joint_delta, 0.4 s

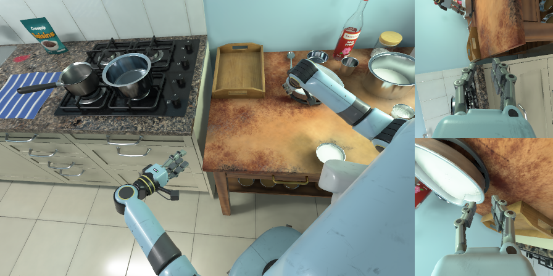R joints 7 24 98 -5 -82 15, 486 -482 89, 36 -46 -81, 30 88 -37, 34. L joints 17 5 75 74 -80 5, 513 67 116, 21 -92 -34, -8 33 -94, 34. Torso joints 535. Camera 118 175 792, 49 -27 -83, -63 -77 -12

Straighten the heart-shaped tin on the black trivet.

R498501495501506501500
